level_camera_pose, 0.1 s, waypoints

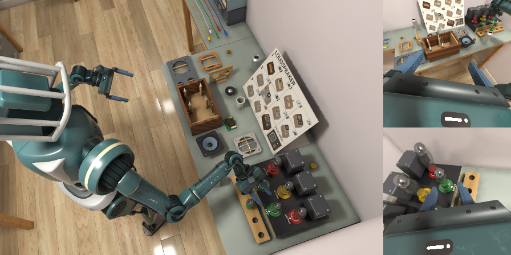R 189 1201 270, 57 58 -59, -73 2 -68, 48. L -374 1046 734, 88 48 -4, -16 21 -96, 110. Base. Camera 1351, -8 89 45, 100 9 0
R547800318557558441427502432048 L406762433588548496484521404110 B500500500

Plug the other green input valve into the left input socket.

R530805320569559459448501415049
